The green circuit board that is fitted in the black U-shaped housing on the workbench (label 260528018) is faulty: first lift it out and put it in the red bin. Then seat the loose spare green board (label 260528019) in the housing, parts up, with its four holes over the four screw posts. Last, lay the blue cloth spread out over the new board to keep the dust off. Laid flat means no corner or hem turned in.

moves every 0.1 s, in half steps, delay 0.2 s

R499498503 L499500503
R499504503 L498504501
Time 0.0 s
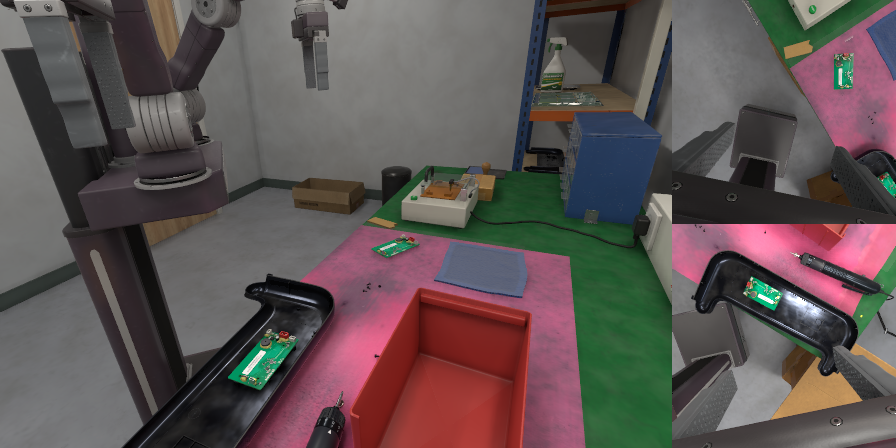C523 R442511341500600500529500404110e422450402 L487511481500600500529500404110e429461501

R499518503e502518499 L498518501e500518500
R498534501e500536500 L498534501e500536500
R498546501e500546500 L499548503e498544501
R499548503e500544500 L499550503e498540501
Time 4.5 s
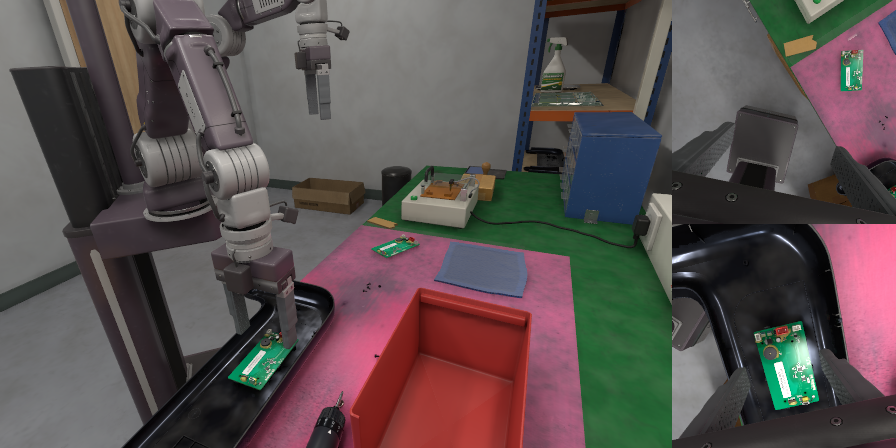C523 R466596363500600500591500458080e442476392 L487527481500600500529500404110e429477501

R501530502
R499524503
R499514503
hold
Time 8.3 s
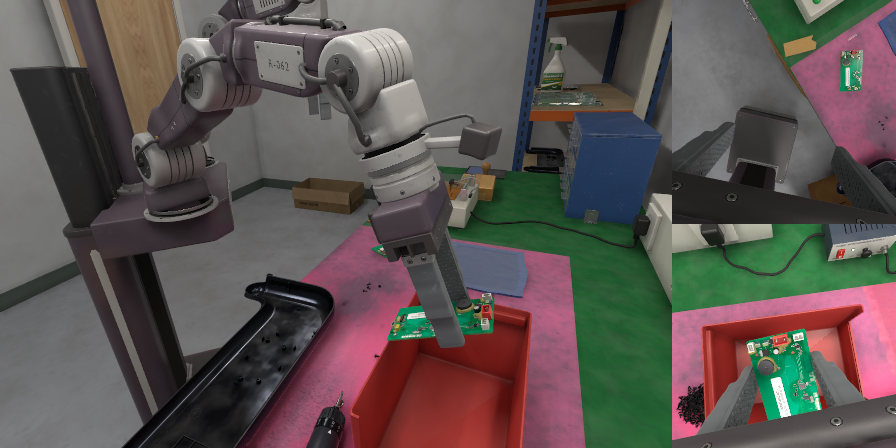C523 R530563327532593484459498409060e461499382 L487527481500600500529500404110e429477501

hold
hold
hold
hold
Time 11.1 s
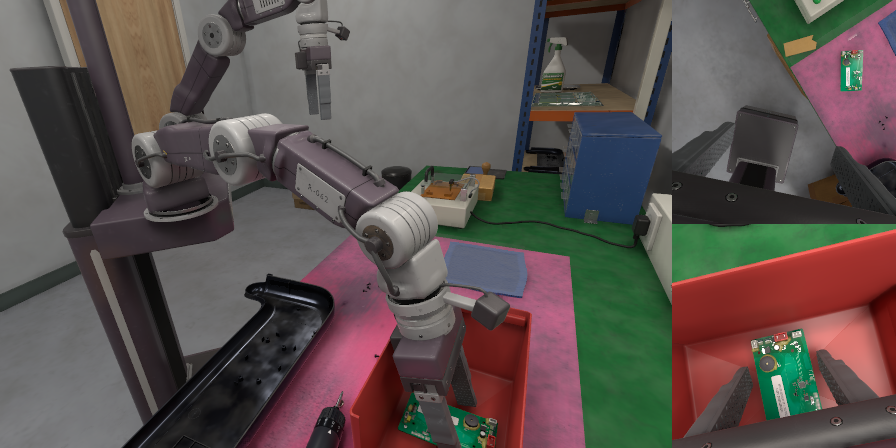C523 R532603325527595485454499411074e467523377 L487527481500600500529500404110e429477501

R497458502
R497428502
R497406502499500498500
R498392501497500495500
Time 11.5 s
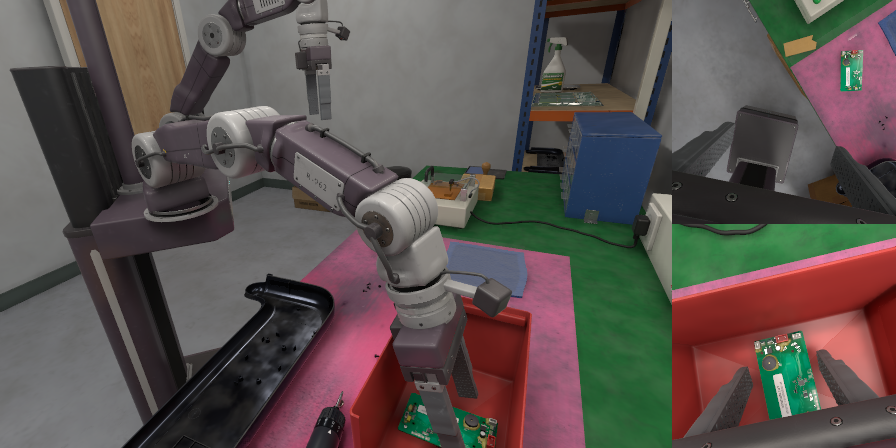C523 R532598325527595485454499411074e467520378 L487527481500600500529500404110e429477501

R497388502495500493500
R498386508493500493500
R499394523493498493500
R500426560499488498500
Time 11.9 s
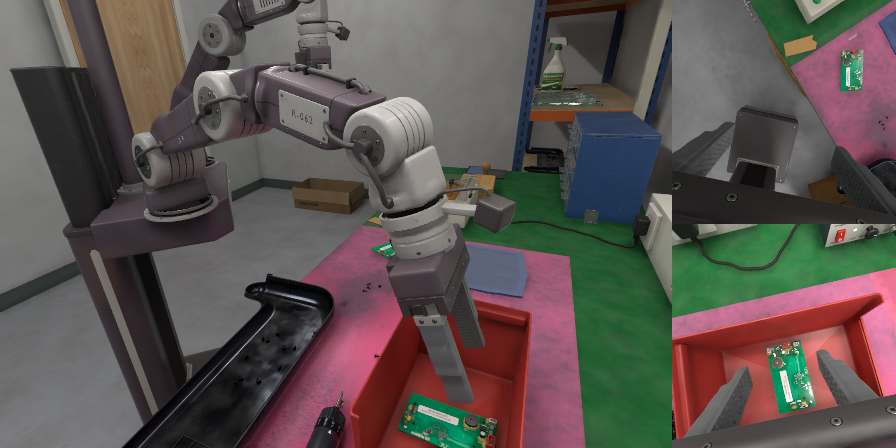C523 R532575325531593482454498411074e464508380 L487527481500600500529500404110e429477501

R499462595505478507503
R500490614505472511500
R500504616504472509500
R499510619504472509500
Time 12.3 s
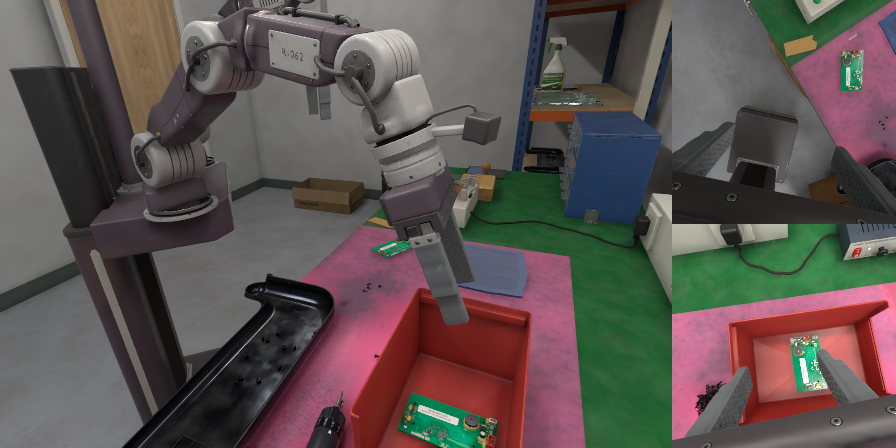C523 R532563337533593484461498408074e461493388 L487527481500600500529500404110e429477501

R499510619505472511500
R498512618505472511500
R498516618502472511500
R500518616502472511500
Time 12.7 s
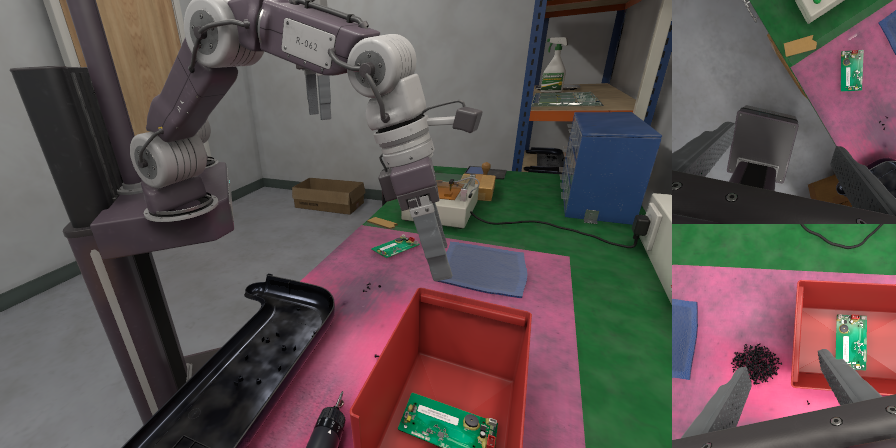C523 R533564364528596493483497402077e460485398 L487527481500600500529500404110e429477501

R499518615502474511500
R497520613502474511500
R497524613502474511500
R497528613502472511500
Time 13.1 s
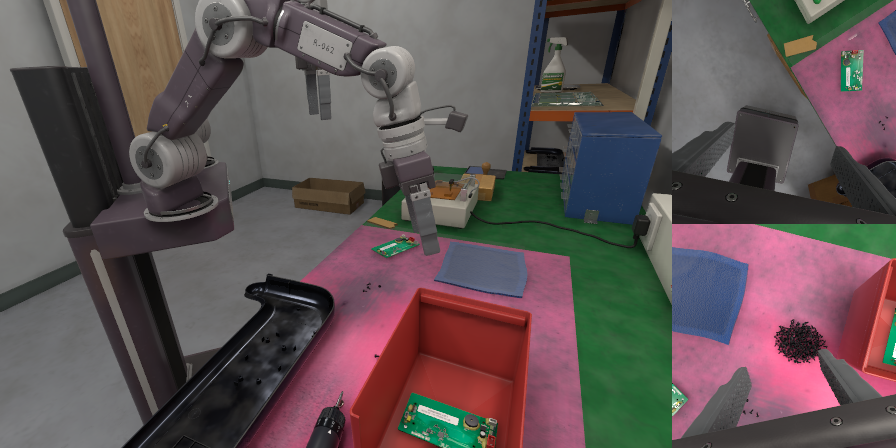C523 R533568385522597497500497400077e461482408 L487527481500600500529500404110e429477501

R499530612501472512500
R498532610500474510500
R500534609500474510500
R497536609500474510500
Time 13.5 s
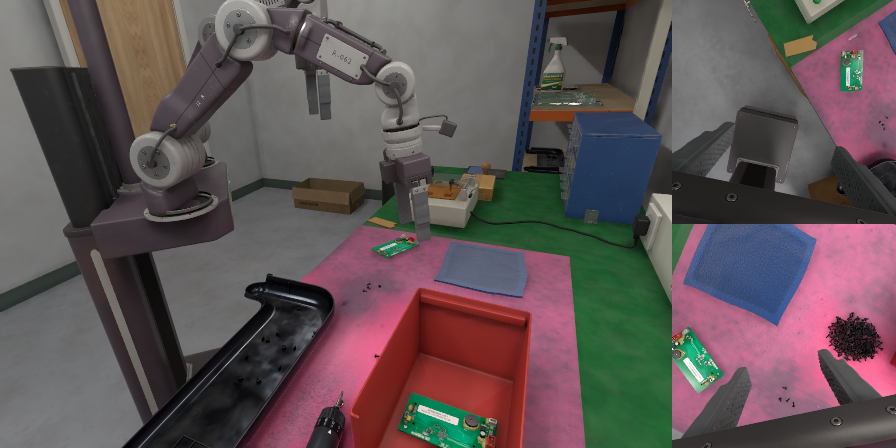C523 R533575411513599501522498402077e465483417 L487527481500600500529500404110e429477501

R498536608498474508503
R498536608498474508500
R499536605498474508500
R498544593498476508500
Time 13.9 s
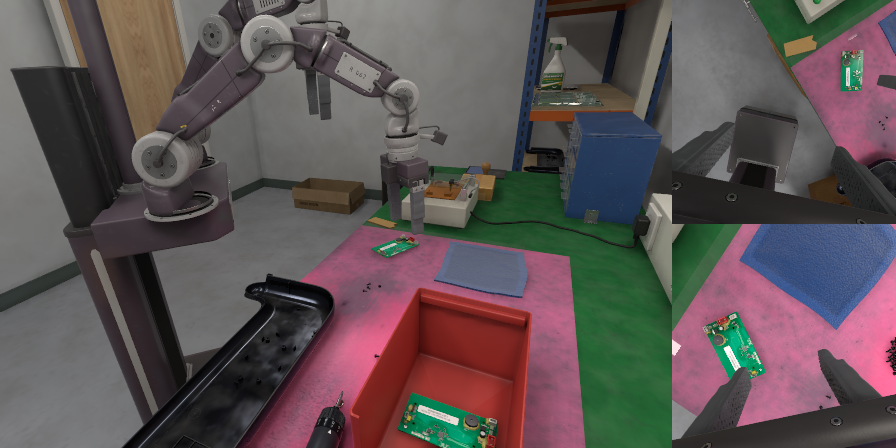C523 R533583434506600501540499408080e470488428 L487527481500600500529500404110e429477501

R498552579497480507500
R498550550499488503500
R497540521
R498522504
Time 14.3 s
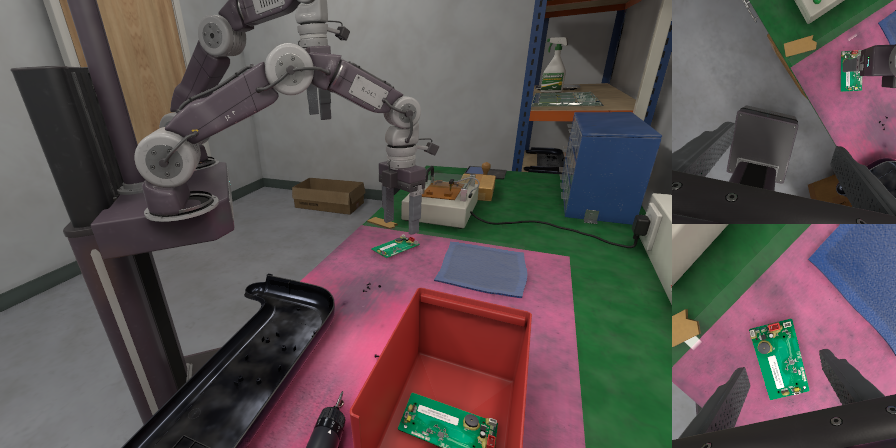C523 R533593453500600499554499416080e476498439 L487527481500600500529500404110e429477501

hold
hold
hold
hold
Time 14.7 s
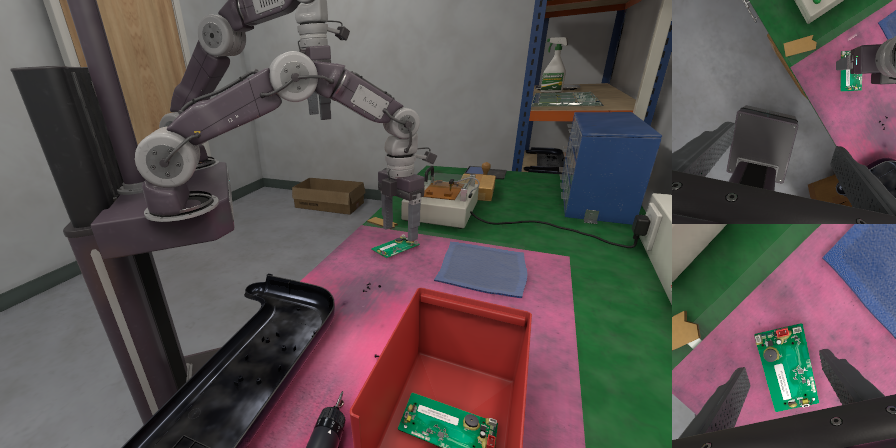C523 R533597454500600500555500416080e477502440 L487527481500600500529500404110e429477501

R498498501
hold
R500500500
hold
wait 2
